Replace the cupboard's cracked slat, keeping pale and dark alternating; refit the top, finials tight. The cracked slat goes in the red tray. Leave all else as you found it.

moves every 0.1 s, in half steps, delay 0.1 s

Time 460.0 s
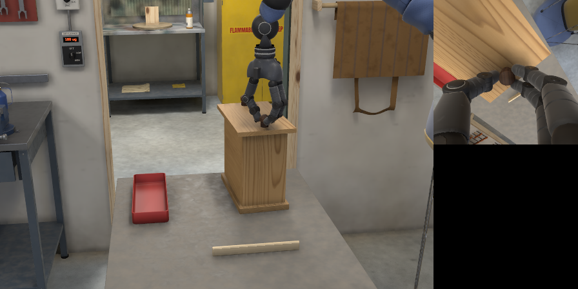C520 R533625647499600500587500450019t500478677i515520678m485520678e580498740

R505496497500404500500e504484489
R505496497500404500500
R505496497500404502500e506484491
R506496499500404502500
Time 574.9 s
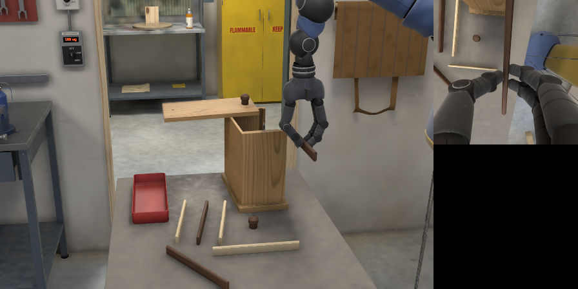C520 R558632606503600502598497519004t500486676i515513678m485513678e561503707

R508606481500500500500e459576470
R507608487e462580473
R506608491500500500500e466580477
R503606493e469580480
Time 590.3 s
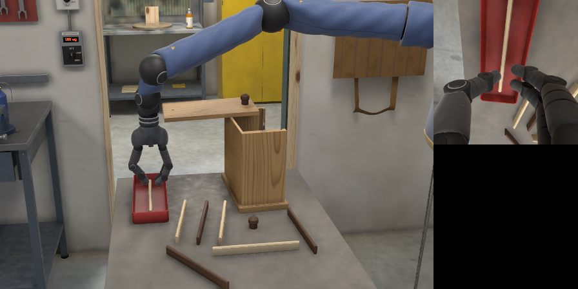C520 R448673648499600500598501522016t500480677i515519678m485519678e543555695

R575444437500464498500
R577458435500464498500e509452504
R580466434500462498500
R580472432498462498500
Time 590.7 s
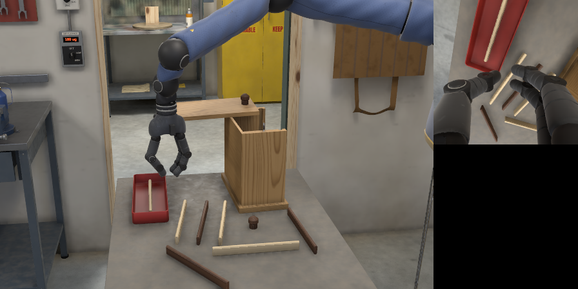C520 R464662635499600500588501548016t500480677i515519678m485519678e546540701

R578478433498462498500
R577484437500462498500
R577488435500462498500
R578494433498462498500
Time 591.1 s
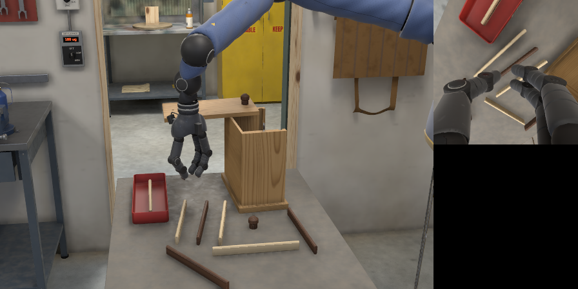C520 R481658622499600501570500571016t500480677i515519678m485519678e548532701

R577500435498464498500
R577502437500464500500e499488473
R577508437500462500500e498490469
R577514437498462498500e496498469
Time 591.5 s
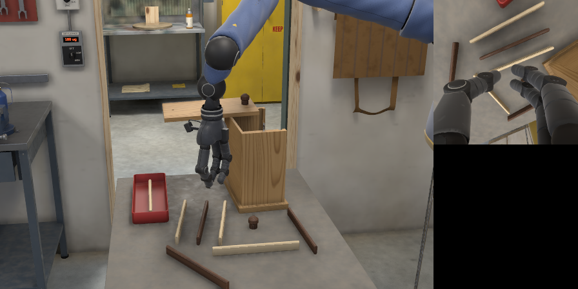C520 R495659610499600500550500587016t500480677i515519678m485519678e549528697

R577522435498462498500
R575528437500464500500
R577538437500464500500
R575546439500464500500
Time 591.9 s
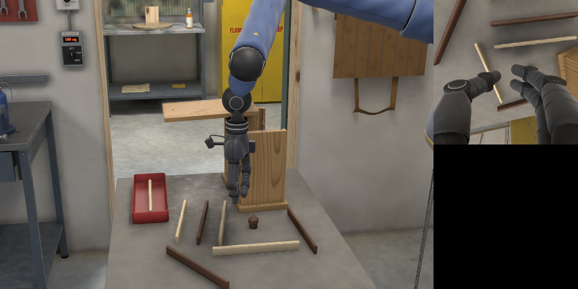C520 R514665594499600500519500598016t500480677i515519678m485519678e548527688

R570556444498466498500
R560566452498468498500
R543564465500474500500
R524550480500482502500e492532468
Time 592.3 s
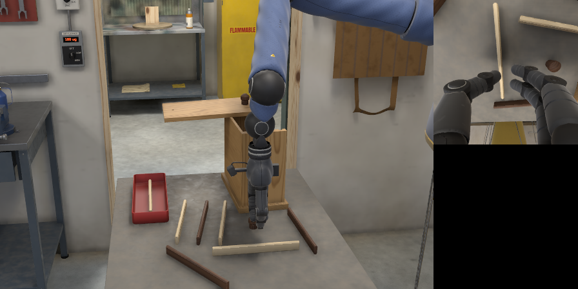C520 R528679583500600500494500600016t500480677i515519678m485519678e545534677

R510532492500490500500e495520485
R505514497e497514493
Re500504502
R502496498
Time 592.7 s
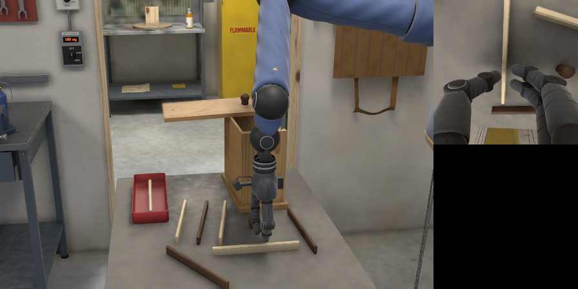C520 R530685582500600501487499599016t500480677i515519678m485519678e544538673

hold
hold
hold
R498498498
hold
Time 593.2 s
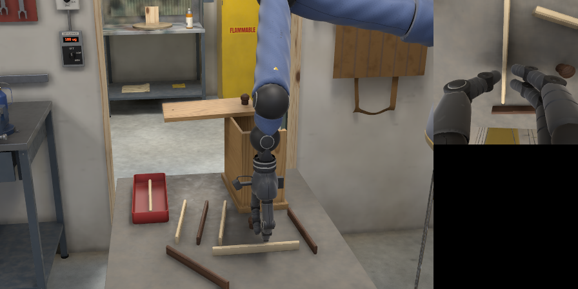C520 R530685582500600501487500599016t500480677i515519678m485519678e544538673

hold
hold
R505510497t500497500i500503500m500503500
R505524495
R505532495i500502500
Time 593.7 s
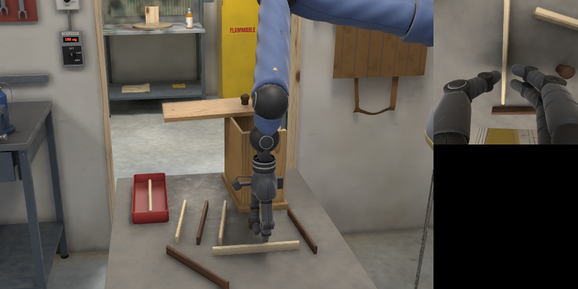C520 R530686582500600500487500599018t500479677i515520678m485520678e544539672

R505532497500498502500
R504530499
R504522499
R502510498
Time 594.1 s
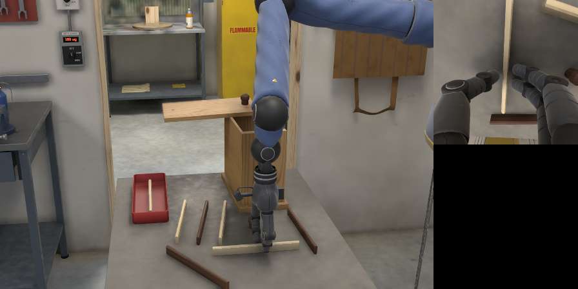C520 R531693581500600500486500599022t500477677i515521678m485522678e543544671

hold
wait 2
Rt500505500i500495500m500496500
hold
Rt500505500i500495500m500496500
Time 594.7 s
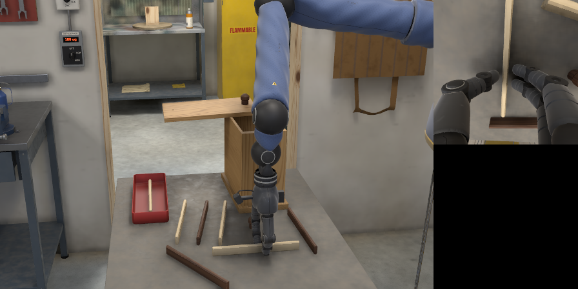C520 R531694581500600500486500599020t500478677i515521678m485521678e543545671

Rt500505500i500495500m500496500
Rt500505500i500495500m500496500
Rt500505500i500495500m500496500
Rt500500499i500499500m500496500
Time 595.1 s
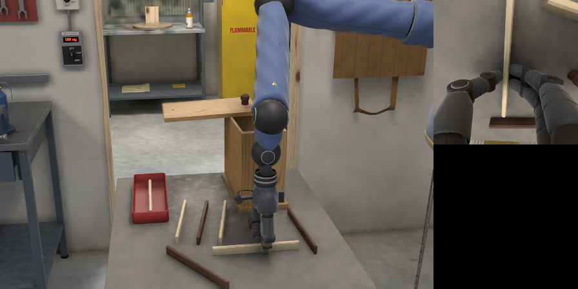C520 R531694581500600500486500599009t500484677i515515678m485517678e543545671

Rt500503499i500497499m500499500
Rt500509496i500493497m500495498
Rt500514494i500489495m500492496
R502492498t500515494i500488495m500490496
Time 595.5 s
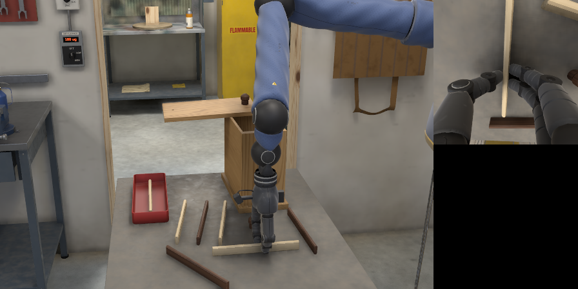C520 R531694581500600500486500599006t500485677i515514679m485515678e543545671

R502480498t500514494m500490496
R503462505500506500500
R503440519500514500500
R504420533500520500500
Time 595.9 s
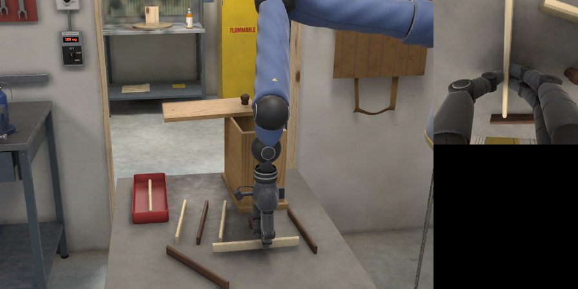C520 R531692581500600500487500599004t500487676i515513678m485514678e543543672

R507410540500526498500e514444554
R506404546502530498500
R505406548502530498500
R507406550502532498500
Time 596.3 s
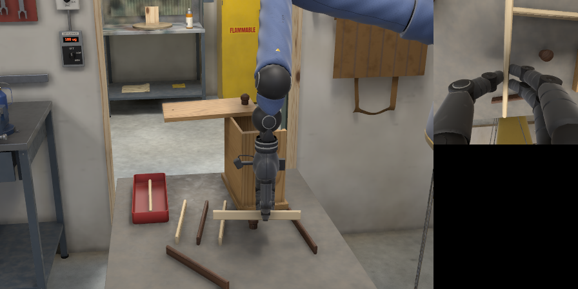C520 R531674589500600500504500600004t500487676i515513678m485514678e546530685

R507406550502534498500
R506406554502534500500e531446561
R508410556504536501500e534446559
R507410558504536499500e535452562
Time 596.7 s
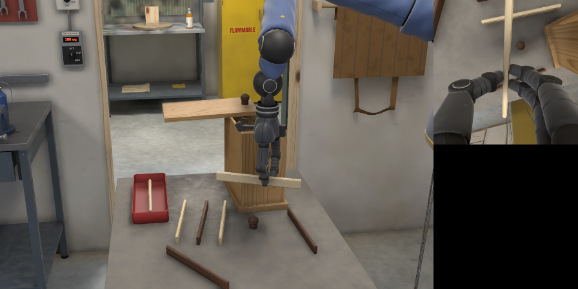C520 R532652603499600501532500595004t500487676i515513678m485514678e553518700

R509412559502536498500e537458564
R509418563502536498500e540460567
R510422567502536498500e542464567
R511424571502536500500e546468570
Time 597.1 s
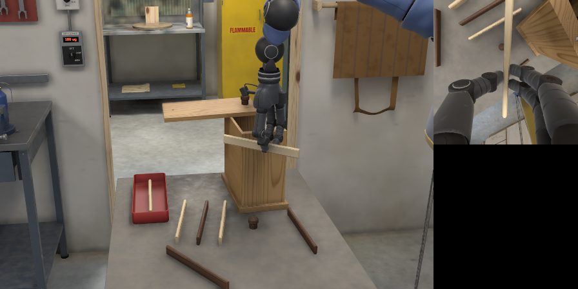C520 R534633617499600502557499582004t500487676i515513678m485514678e562507715

R512430576502536500500e548472572
R513438582502536498500e559456566
R516446588502536498500e568448562
R517458595504536501500e566468571
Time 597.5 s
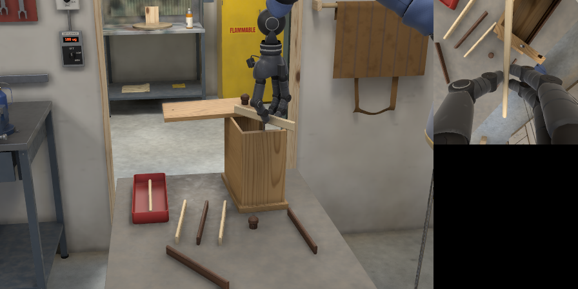C520 R536618635499600503577499564004t500487676i515513678m485514678e574498731

R518474597504534501500e557496578
R516492601502532500500e552512581
R516512599502530500500e544524579
R514534588502530500500e532536569
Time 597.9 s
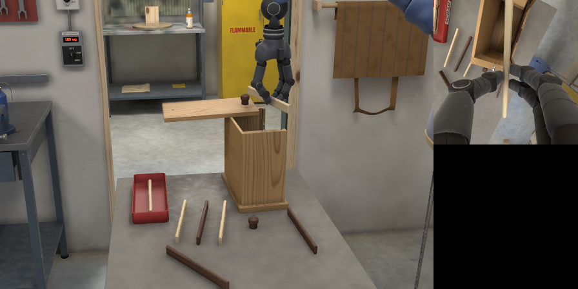C520 R539612654499600504590500544004t500487676i515513678m485514678e588495748

R509556571504528501500e516544554
R506560546504520501500e502544535
R503550519502512500500e493534517
R502530502502506500500
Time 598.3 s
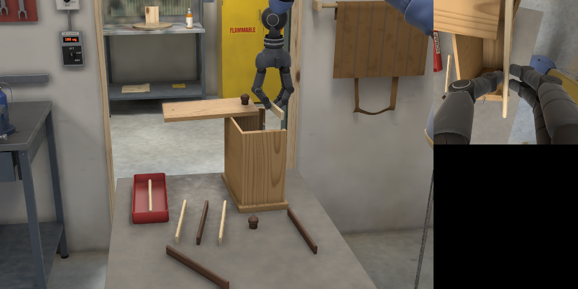C520 R541623674499600505598500522004t500487676i515513678m485514678e593503760

R504512499
hold
hold
hold
